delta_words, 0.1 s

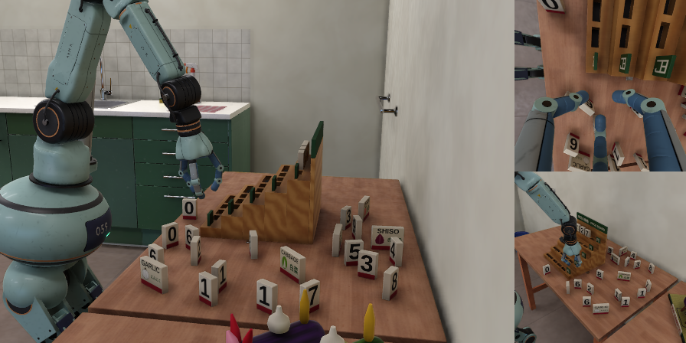R -136 369 1319, 18 98 10, 81 -9 -58, 41, tips 0 -28 147, 25 15 147, -24 14 147. Base. Camera 1333, 0 24 97, 100 0 0

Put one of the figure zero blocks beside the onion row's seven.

R left 43 down 25 near 20 tipnear 1 cw 4 open 1t500500500i500500500m500500500 B500500500
